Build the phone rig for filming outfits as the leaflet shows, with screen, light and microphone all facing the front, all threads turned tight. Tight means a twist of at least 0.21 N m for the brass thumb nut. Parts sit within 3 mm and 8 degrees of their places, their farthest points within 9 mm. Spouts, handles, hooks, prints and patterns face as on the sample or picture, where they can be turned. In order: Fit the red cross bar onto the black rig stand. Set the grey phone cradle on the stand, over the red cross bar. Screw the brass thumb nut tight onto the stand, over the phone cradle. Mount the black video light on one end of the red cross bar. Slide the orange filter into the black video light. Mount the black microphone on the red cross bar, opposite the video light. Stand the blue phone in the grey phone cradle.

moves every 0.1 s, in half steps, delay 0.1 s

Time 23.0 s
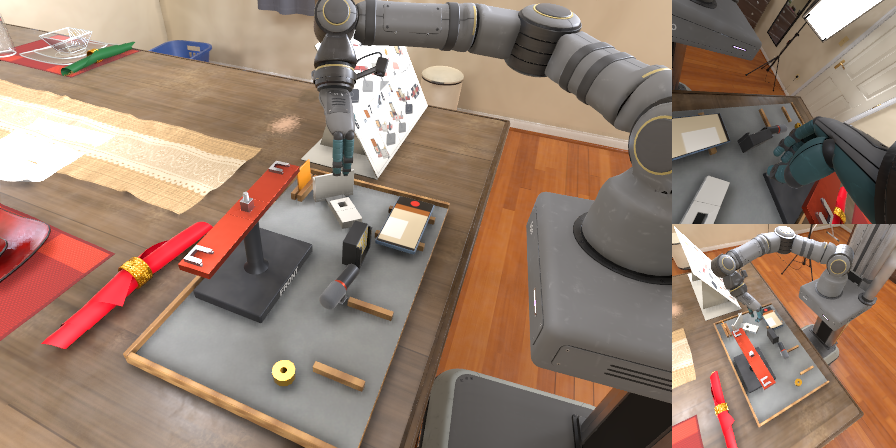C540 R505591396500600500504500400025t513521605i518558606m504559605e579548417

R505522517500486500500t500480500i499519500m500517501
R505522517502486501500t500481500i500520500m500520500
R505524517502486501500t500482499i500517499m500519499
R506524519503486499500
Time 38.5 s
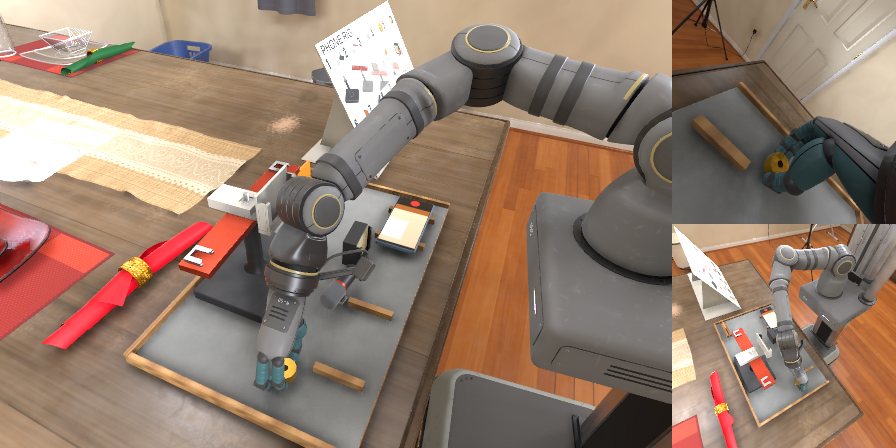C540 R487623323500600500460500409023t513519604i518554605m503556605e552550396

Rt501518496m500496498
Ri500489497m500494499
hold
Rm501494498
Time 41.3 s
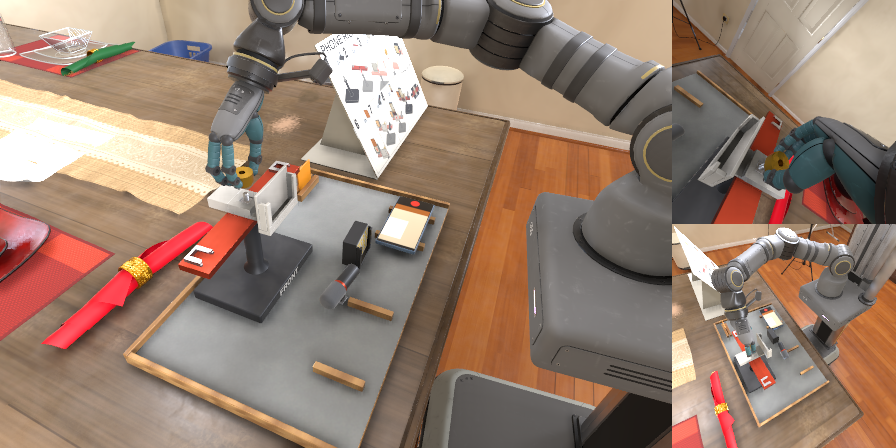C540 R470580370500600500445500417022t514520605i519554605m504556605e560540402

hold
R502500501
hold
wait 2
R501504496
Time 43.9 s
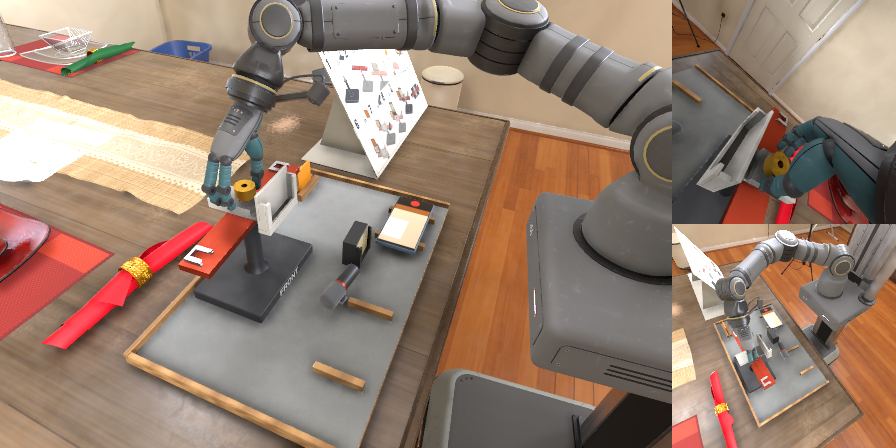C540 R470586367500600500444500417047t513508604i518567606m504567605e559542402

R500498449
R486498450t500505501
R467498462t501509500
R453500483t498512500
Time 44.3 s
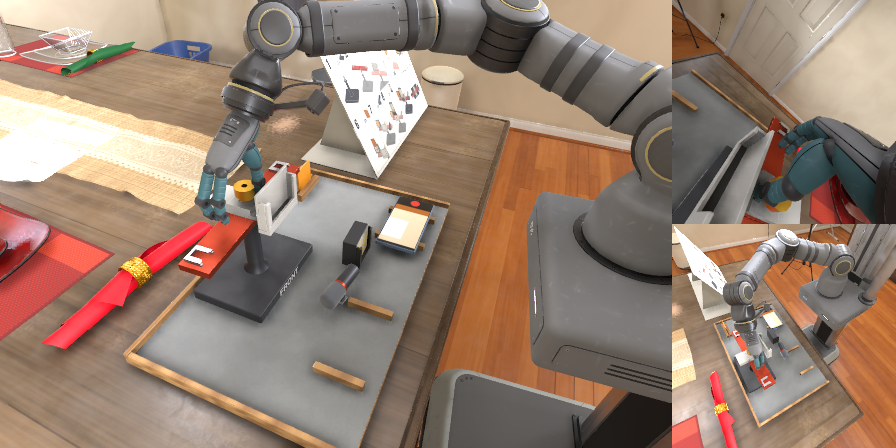C540 R468585360500600500444501417052t517504605i518568606m504569605e557541400

R453500513t495511500
R464502536
R487502548t492502500
R509502550t493497500e512512519
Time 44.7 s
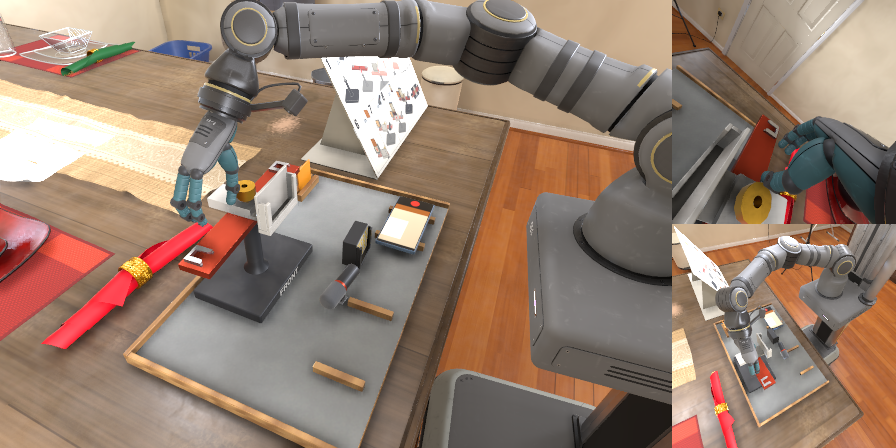C540 R462585362500600500444501417037t513519604i518568606m504569605e552543395

R531500537t496494500
R546500519t499491500
R548500492t502490500
R539500469t506491500
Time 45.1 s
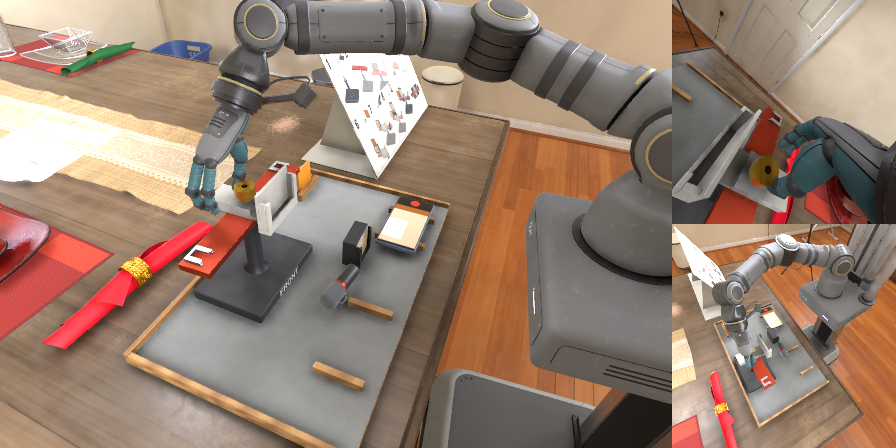C540 R467586367500600501444500417045t503511603i518568606m504569605e557542401

R517498453t510496501
R493498450t513502501
R470498459t512508501
R454500479t505512500
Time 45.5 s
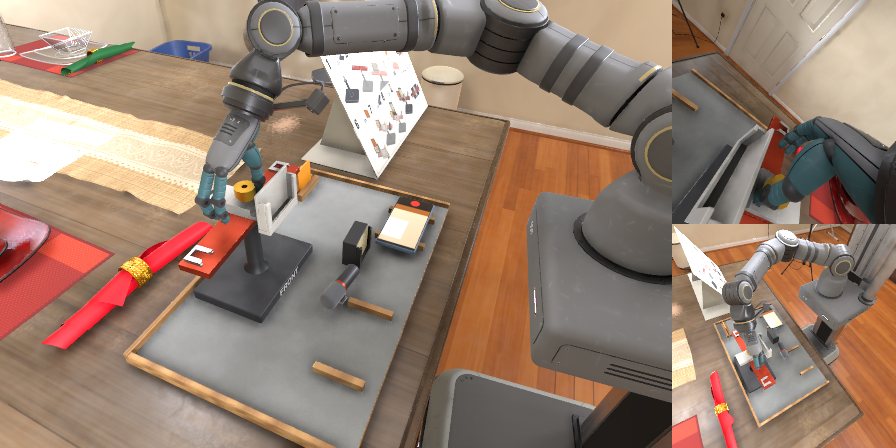C540 R468585360500600500444501417055t518501604i518568606m504569605e557541400

R454500511t499512500
R464500534t497509500
R487502548t495504500
R509502550t493499500
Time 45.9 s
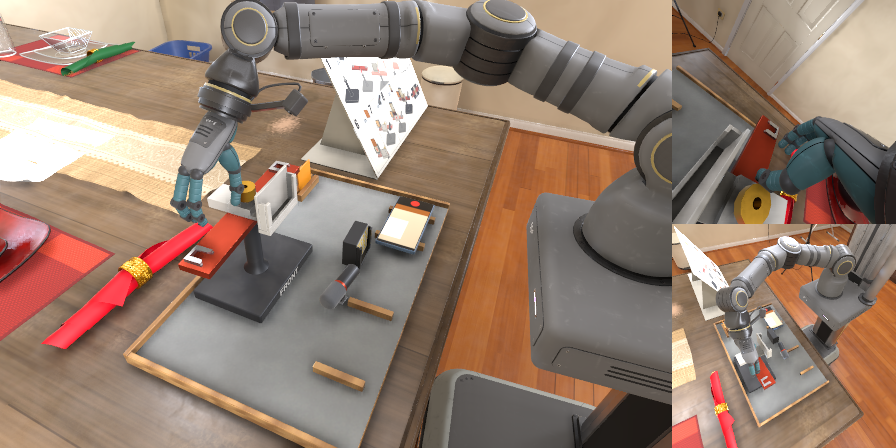C540 R462585362500600500444500417036t521520603i518568606m504569605e552543394

R532502541t491493501
R546504525t491485502e540500549
R549504501t495478502e539498544
R543504475t502475502e530494530
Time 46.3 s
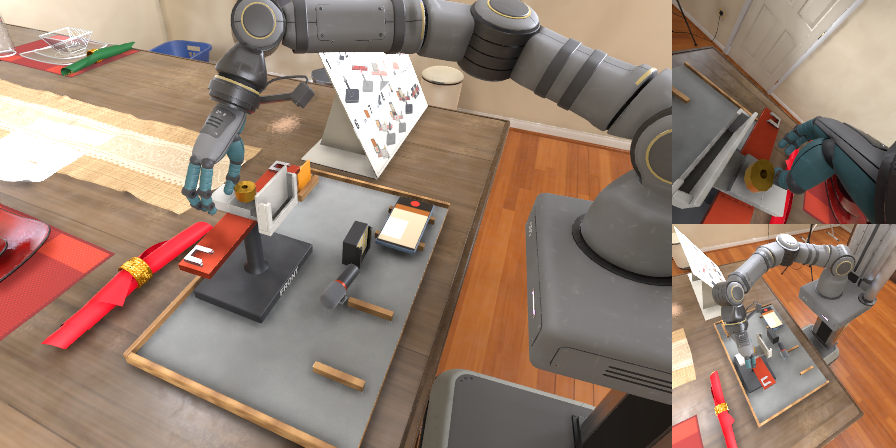C540 R467585366500600501444501417042t500514603i518568606m504569605e557542400

R520502456t510481501
R497500450t514492501
R472500460t514501501
R456500480t509508501
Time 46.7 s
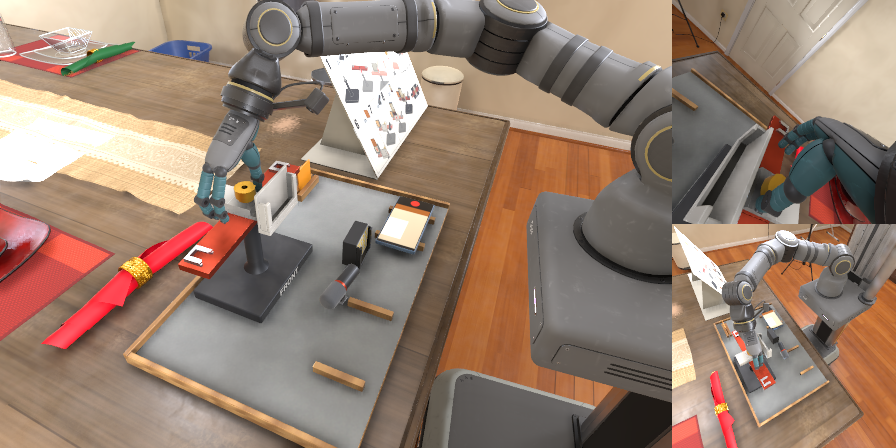C540 R468585360500600501444501417061t516495603i518568606m504569605e557541400

R455500507t501512501
R463500531t498512501
R484502550t493509501
R506502553t490503501
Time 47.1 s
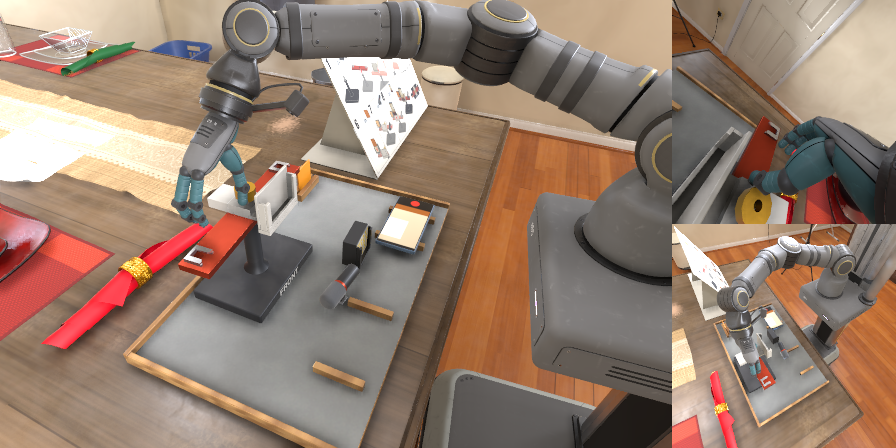C540 R462585361500600500443500418040t527515604i518568606m504569605e552543395

R529504543t488496501
R544504527t488488501
R548504503t487480501
R542504484t492472502
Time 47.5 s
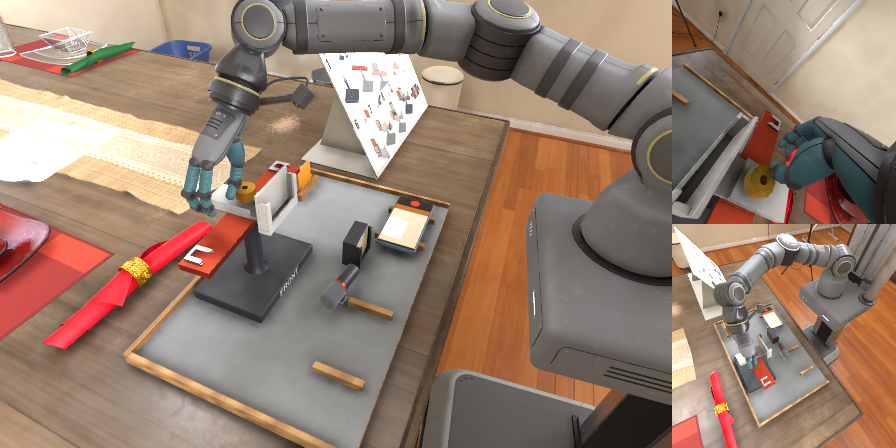C540 R466585364500600500444500417023t509533600i518568606m504569605e557541400

R523504472t497466503
R501506468t502461503
R475508482t502462501e473516475
R458510498t505465498
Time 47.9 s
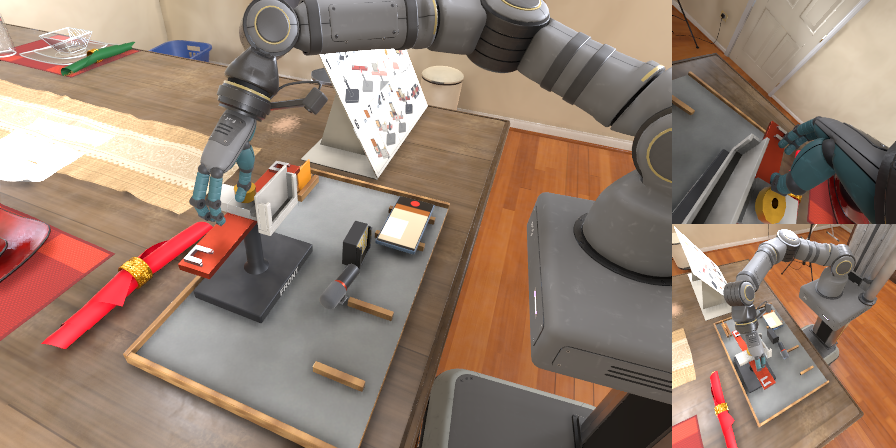C540 R468584358500600501444500417041t508514604i518568606m504569605e556540399

R458508523t504471496
R467508543t501476496
R489508558t496480496
R511508564t492484496
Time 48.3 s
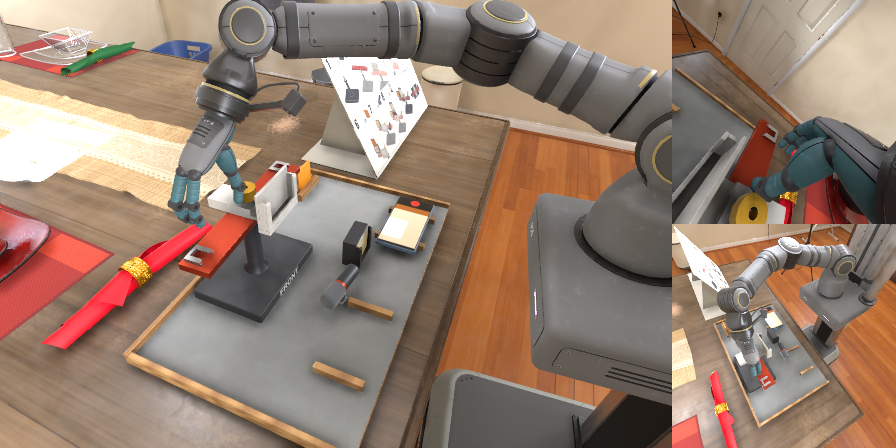C540 R462584360500600500444500417048t520508605i518568606m504569605e552543394

R534510553t491484496
R550510531t498485496
R547500494t502496498
R534500470t502509502
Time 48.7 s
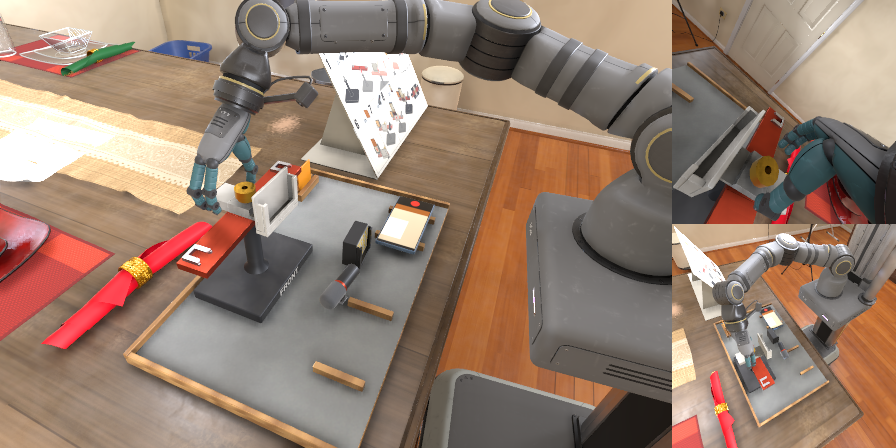C540 R468585366500600501444500417060t510496601i518568606m504569605e558542401

R511500457t502512503
R490500458t501512503
R469498467t501512501
R454500485t499514500
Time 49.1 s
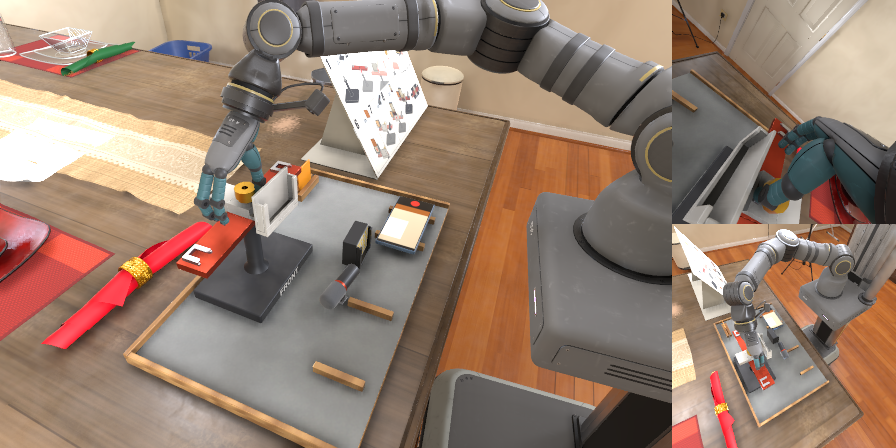C540 R468585360500600500444501417054t517502604i518568606m504569605e557541400

R454500511t495513500
R462502533t492509499
R487502548t492503500
R511500551t494499500e513512522
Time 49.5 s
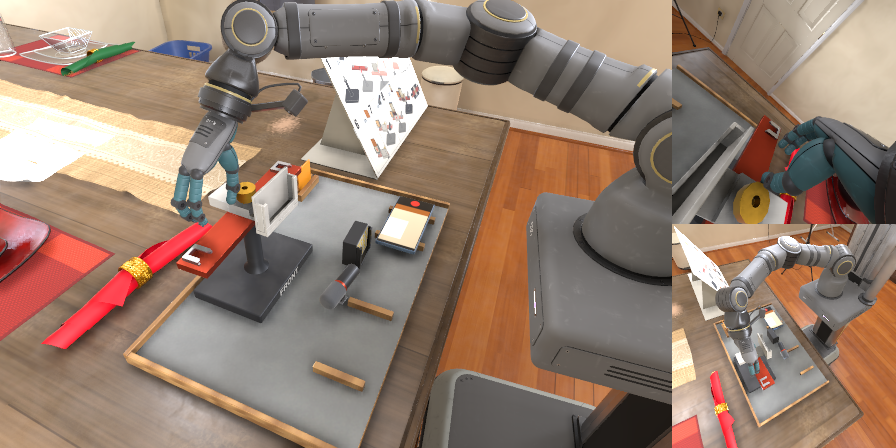C540 R462585362500600500444500417038t512518604i518568606m504569605e552543395

R540500547t497496500e538502548
R558500540t500493501
R552500527t503491501
R534498512t505492501
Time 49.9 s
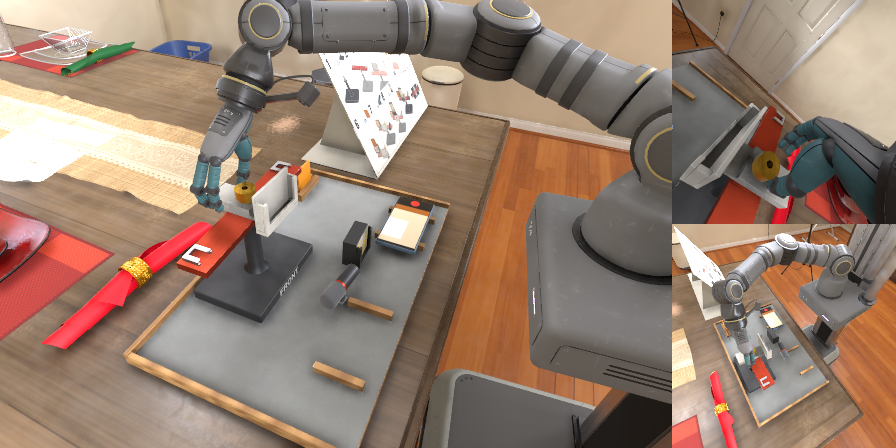C540 R470585369500600500444500417043t509513604i518568606m504569605e559542402

Rt504495500
Rt503498500
hold
hold
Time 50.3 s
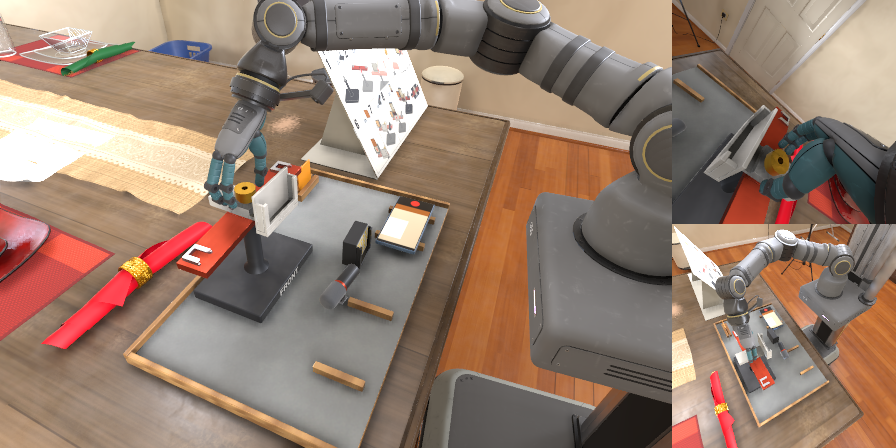C540 R471585370500600500444500417047t513509604i518568606m504569605e560542404

R496498492
R492498482
R495498466
R502500454
R497500450t500501500
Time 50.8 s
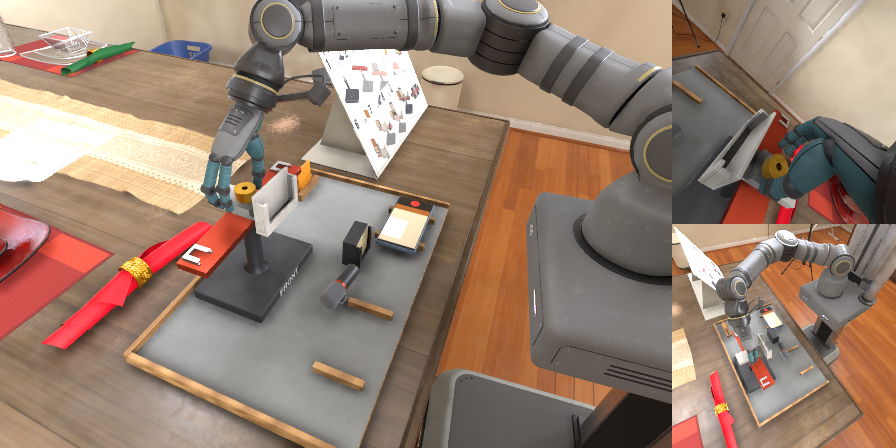C540 R470585366500600500444500417048t513508604i518568606m504569605e559541402

R484498450t500504500
R466498464t500507500
R453498483t498510500
R453500513t495509500
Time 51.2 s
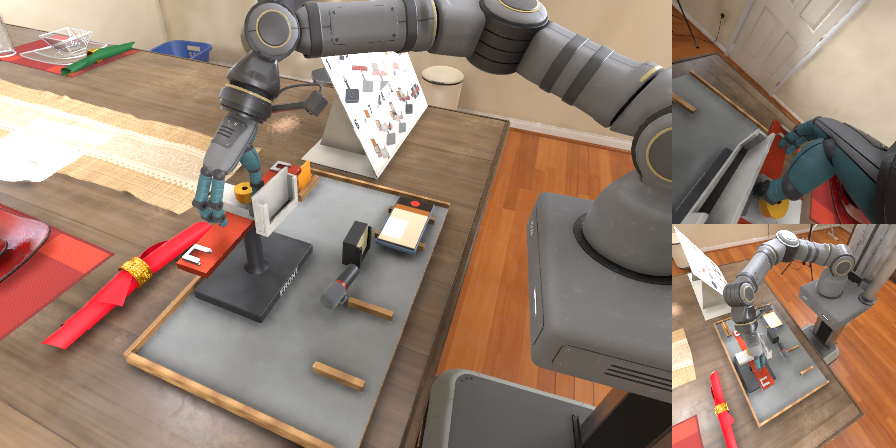C540 R468585359500600500444501417050t518506604i518568606m504569605e555541398

R464500536t492506500
R487502548t492502500
R512500549t494498500
R532500535t497495500
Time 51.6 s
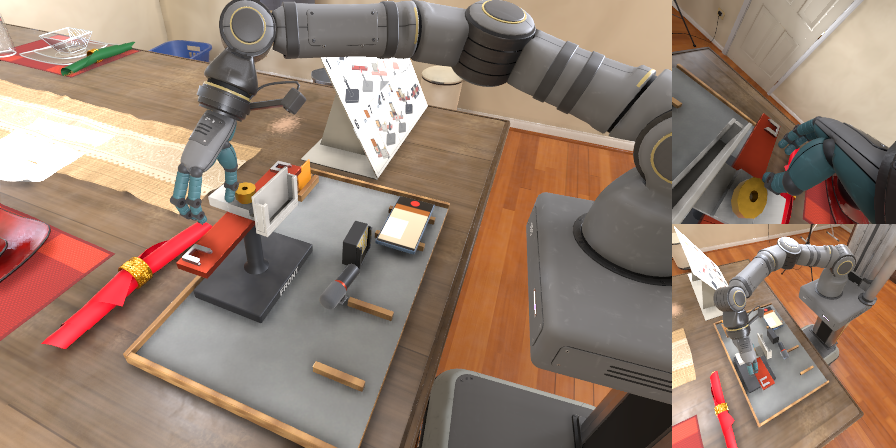C540 R463585364500600500444500417037t510518604i518568606m504569605e553543396

R546500519t499492500e544494548
R556500504t503490501e548492549
R557500495t506490501
R537498505t510494501
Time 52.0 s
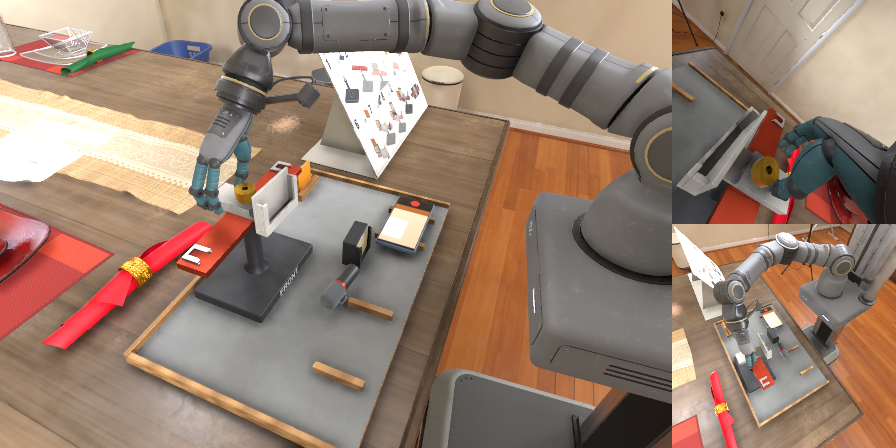C540 R469586367500600501444500417046t503510604i518568606m504569605e560542403

R509498522t509499500
R492498529t504501500
Rt501502500
Rt500502500
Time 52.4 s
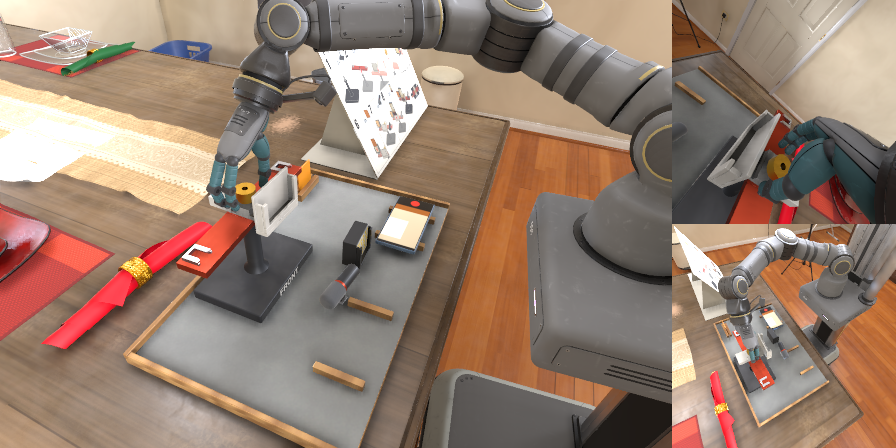C540 R471585369500600500444500417048t513508604i518568606m504569605e561542404

hold
Rt500501500
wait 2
R500500500t500505500i500495500m500495500
R497500497
Rt499505500i500495500m500495500
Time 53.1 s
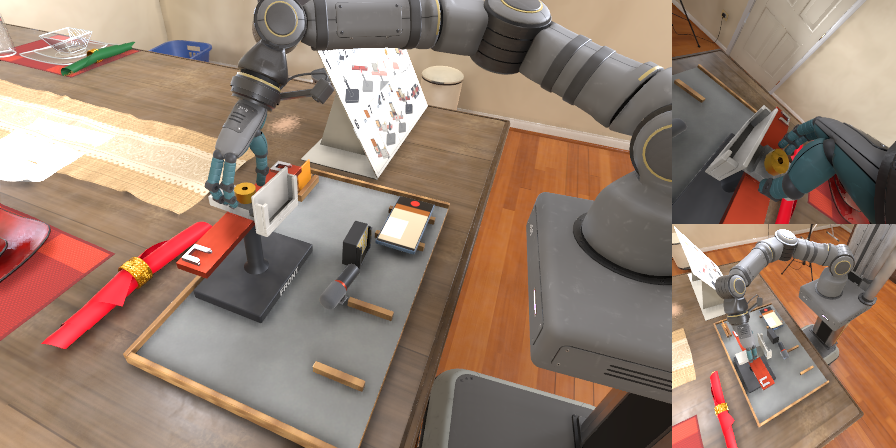C540 R471585370500600500444500417040t513512604i518565606m504565605e560542404

R500500500t499504500i500494500m500495500
R503498503t500504500i500494500m500495500
Rt500504500i500494500m500495500
Rt500504500i500494500m500495500
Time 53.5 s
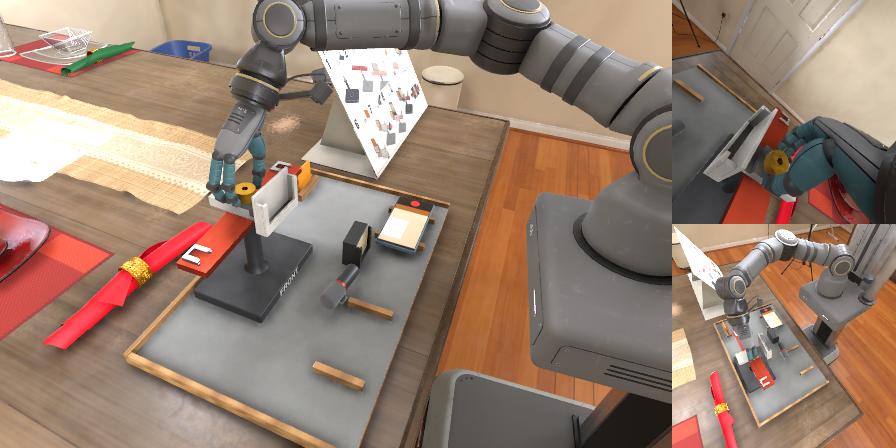C540 R471585370500600500444500417031t513516604i518559606m504560605e561542404

Rt500504500i500498500m500495500
R502500501500512500500t500504500m500495500
R501500503500530500500t501500500i500496499m500499500
R501500503500556500500t501509498i500490497m500497498
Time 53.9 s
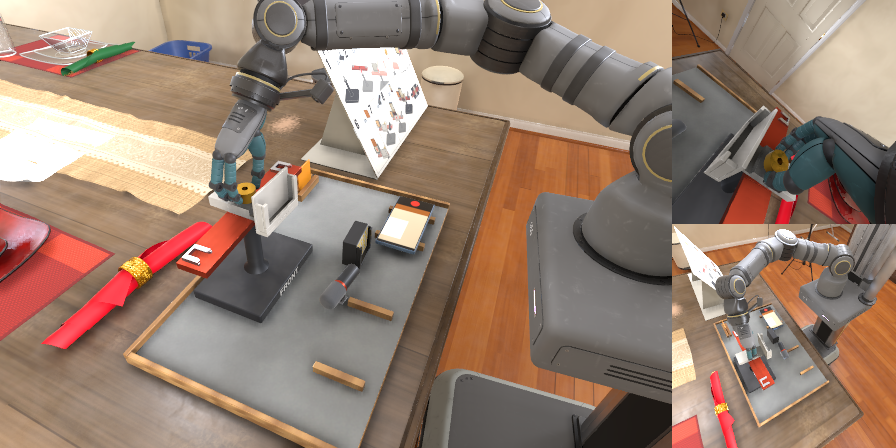C540 R471585370500600500441500419026t512519605i518558606m504557606e562541404

R501500503500584500500t502518495i499484495m500493497e544430508
R502500501500608500500t502524492i499482494m500491496
R502500501499626502500
R502502501499634502500
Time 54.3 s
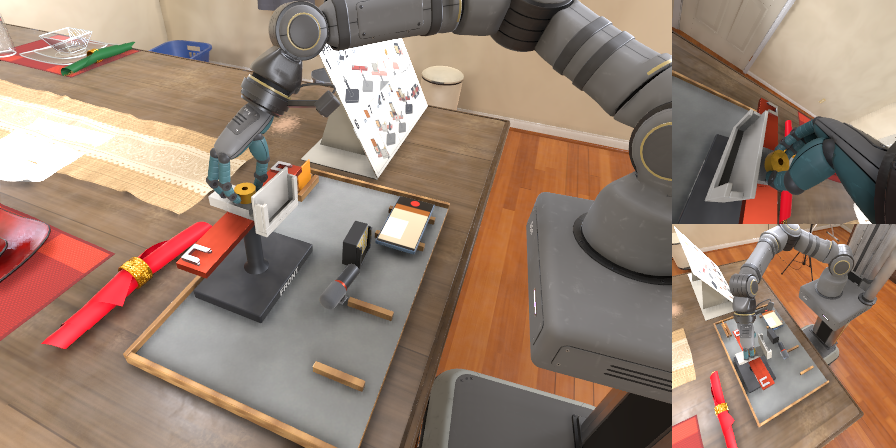C540 R471586369501600501411502454022t510521604i519555605m503556605e568526402

R501500503499640502500t507522492e497376369
R501498504499632504500
R500496506499616504500t512521493m500490496
R502496507501588504500
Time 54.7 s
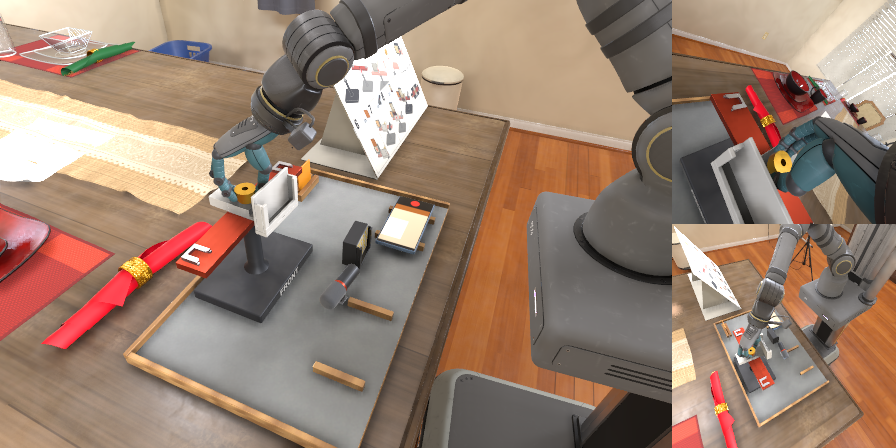C540 R471586369502600500403502526021t506522603i520554605m503558605e566510383

R501500503500484500500e503506514
R503500503501456498500t512522493m501488496
hold
Rt504520493
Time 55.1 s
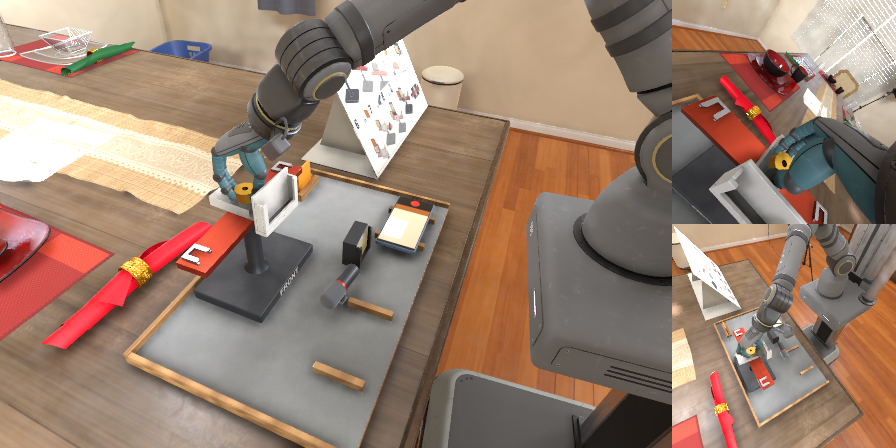C540 R470586369501600499404501529020t516523604i519554605m503557605e567510385

hold
R501500503500498500500t500514496i498489497m500493498
R501498503500488500500t500504499i499497499m500498499
R501496503500480500500t500499500i500501500m500501500
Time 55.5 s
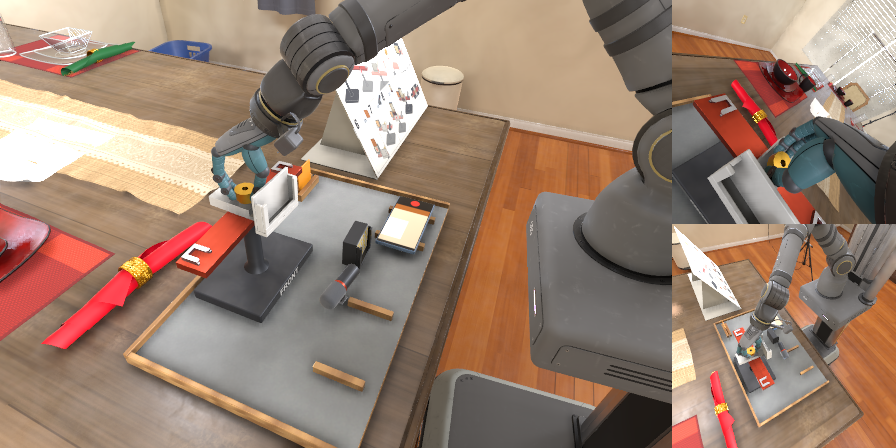C540 R470586369501600500403501525020t516523604i519554605m503557605e567510385

R501496503500482500500t500499500m500501500
R501496503500486500500t500498500i500501500m500502500
R503498503500484500500t500498500i500502500m500502500
R504498506500478500500t499494500i500507500m500506500
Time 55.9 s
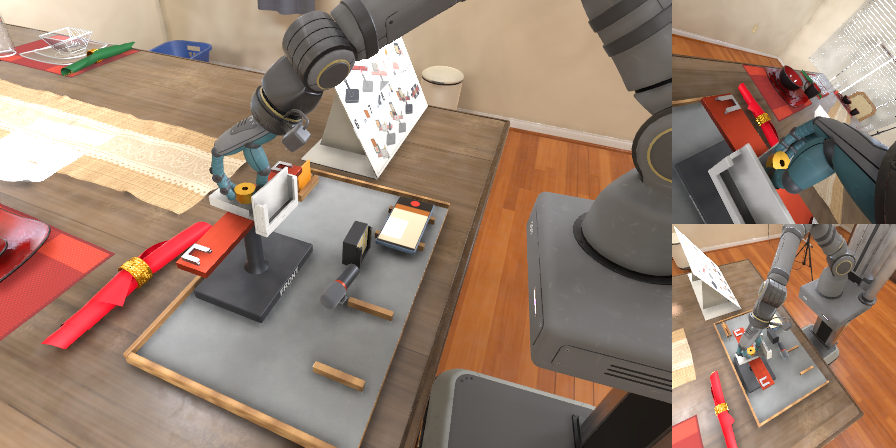C540 R471585369501600500401501516025t517520604i519557606m503559605e568511388

R504500506500476500500t498492500i499510499m500507500
R504500506499478502500t497494501m500505500
Ri499504500
Rt498499500
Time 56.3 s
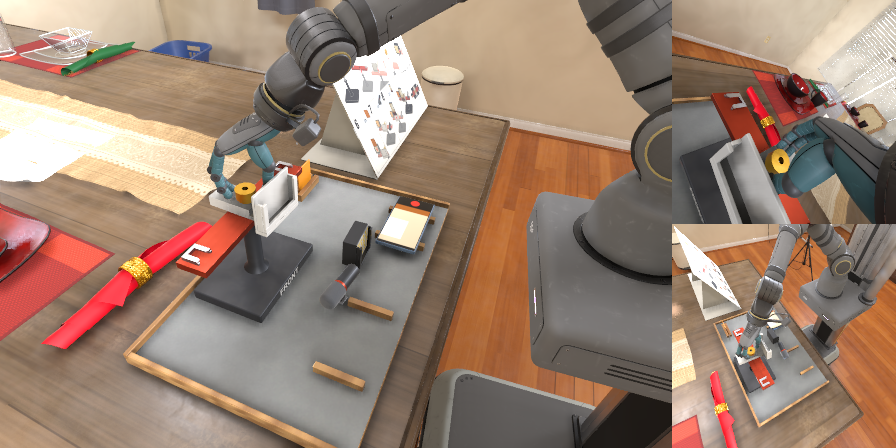C540 R471585370501600500400501503040t515513604i518566605m503566605e569513392

hold
Rt499500500
Ri500499500
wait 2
R499500502t500503500i500497500m501496500
R497500503t500505500i500495500m501495500
R495500502t500505500i500495500m500495500
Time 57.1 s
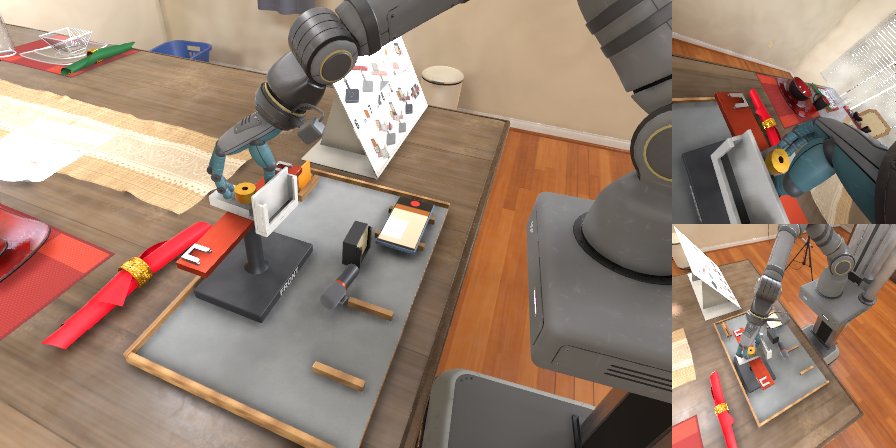C540 R471585370500600500400500502037t513514605i518564605m503564605e569513392

Rt500505500i500495500m500495500
Rt500504500i500495500m500495500
Rt500504500i500495500m500495500
Rt500505500i500499500m500495500
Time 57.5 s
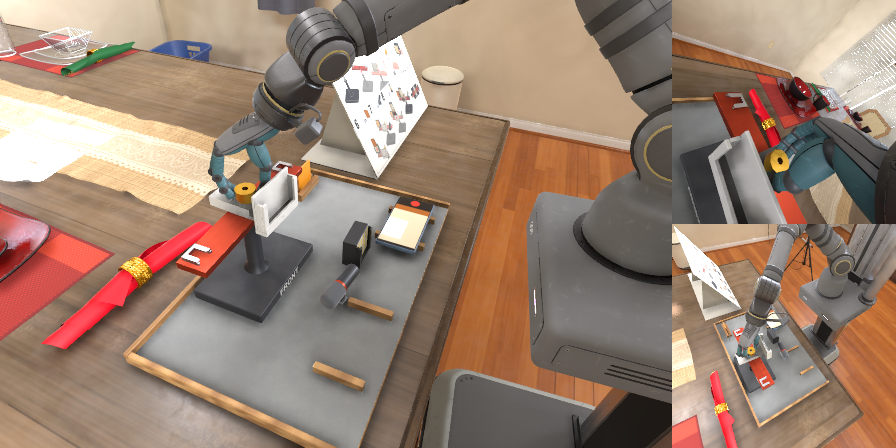C540 R471585370500600500400500502026t513519605i518559606m504558605e569514392

Rt499500500m500495500
Rt500506499i499495499m500498499
R502498501500506500500t501516496i499488497m500496498
R502498501500514500500t501520494i499486496m500495497
R502498501502524501500t501518494
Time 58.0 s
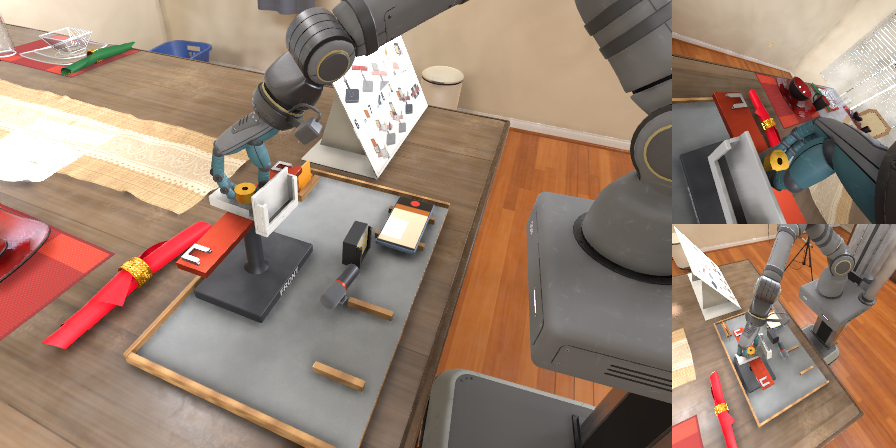C540 R471585370500600500400500503023t513521605i518557605m503555605e569513391

R499498502502530501500t502519494i499486496m500493498
R499498502500534500500
R499498502500534500500t504520494i499485496m501492498
R501498503500536500500t505523493i499484495m501492497
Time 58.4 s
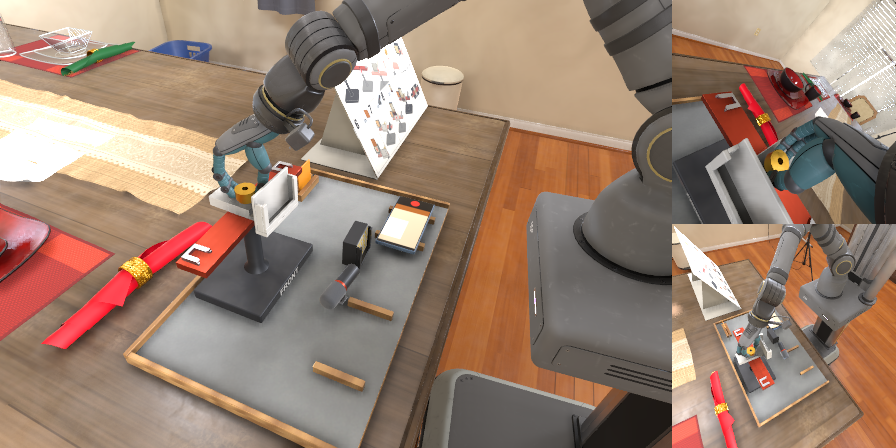C540 R471585370500600500402500519022t510521604i518556605m503555605e568510385

R501498503500536500500t506526491i499483494m501491496
R501498503500536500500t508526491
R501498503500534500500m500490496e488498481
R501498503500528500500t510526491
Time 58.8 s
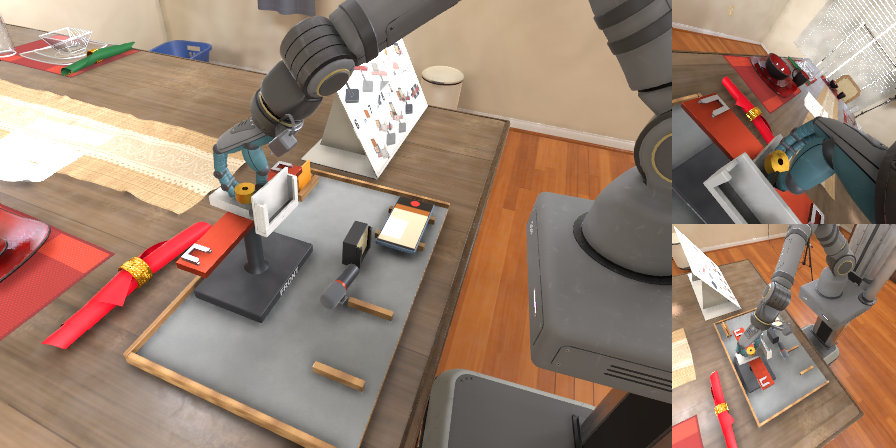C540 R471585370500600500408500538021t508522604i518555605m504555605e566509381

R502498501500522500500
R502498501500516500500
R502498501500514500500t512526491m500492497
R502498501500500500500
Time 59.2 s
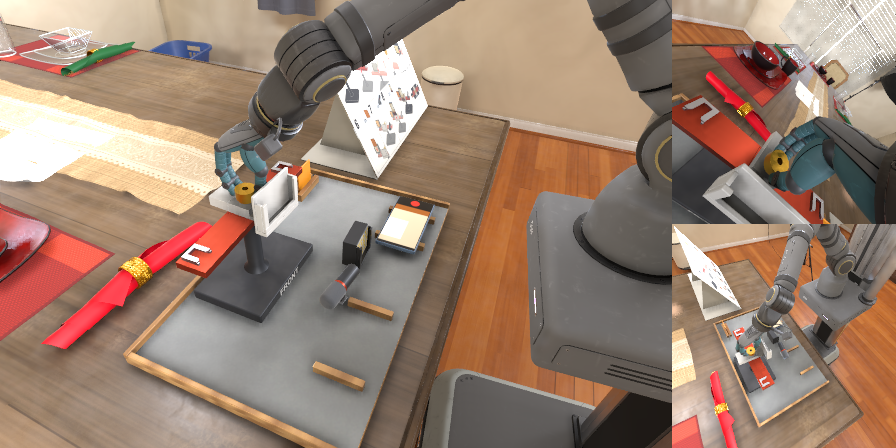C540 R471585370500600500413500549020t507522604i519556605m504554605e565509379

Rt514526491
hold
hold
Rt515526490i498483494
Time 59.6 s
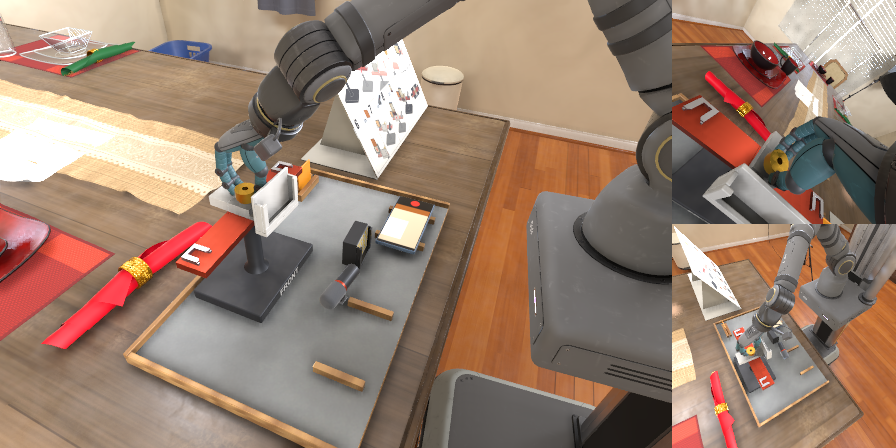C540 R471585370500600500412500547021t508522604i519556605m503554605e565509380

R500498500500500500500t512523492i498485495m500493497
R500496500500488500500t506510498i499494498m500497499
R500494500500472500500t499500500i501500500m500501500
R500494500500472500500t500499500i500501500
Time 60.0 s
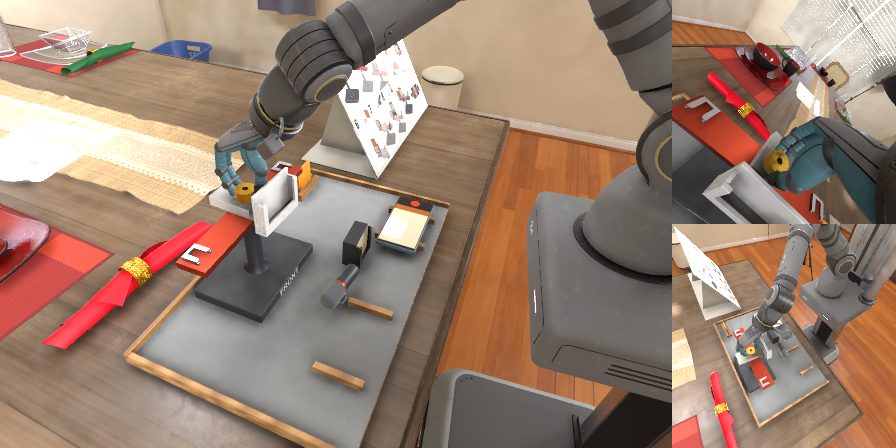C540 R471585370500600500409500542022t508521604i519557605m503555605e566508381

R499494502500480500500t500498500i500501500m500502500
R500482500t500498500i500502500m500502500
R500466500t501496500i500504500m500505500
R501440503t503493500i499507500m500508500
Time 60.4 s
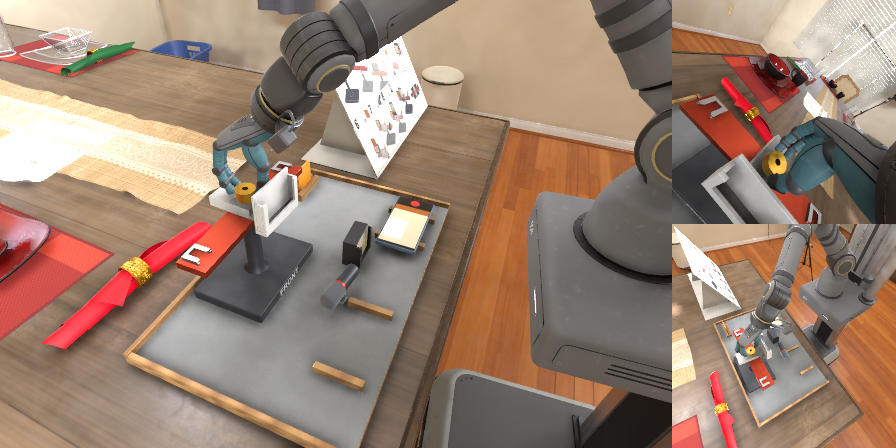C540 R471583370500600500406500534028t508518604i519560606m503558605e568508382

R501418503t504495500i499505500
R501416503
R502428501t502500500e516490502
R500452500t502500500
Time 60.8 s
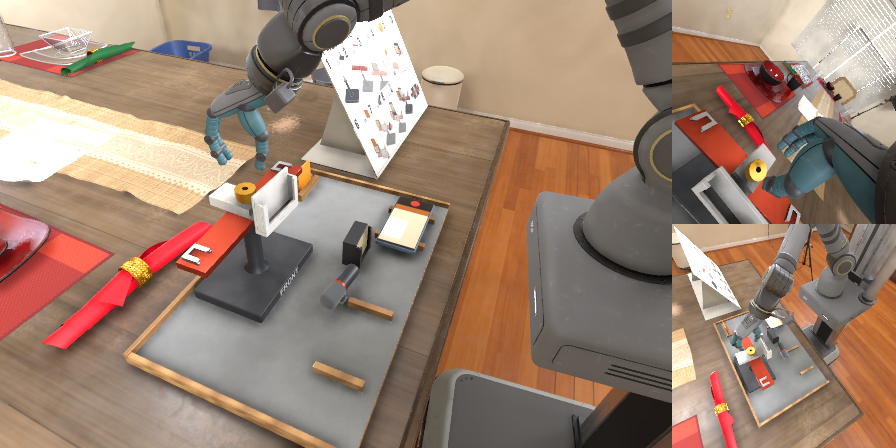C540 R471570370500600500406500534039t511514604i518564606m503565605e571505381

hold
hold
hold
hold
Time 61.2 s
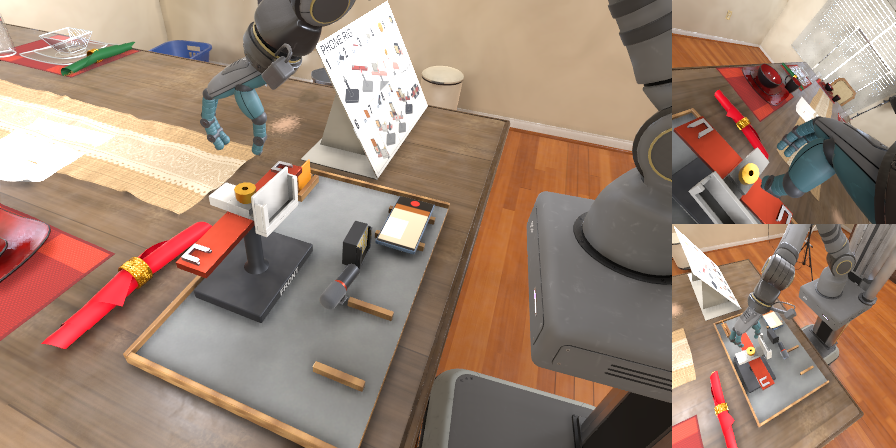C540 R471567370500600500406500534039t513514604i518564606m503565605e571505382

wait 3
R499500502
hold
hold
B497500500
B487501500
B474502500
B468503500
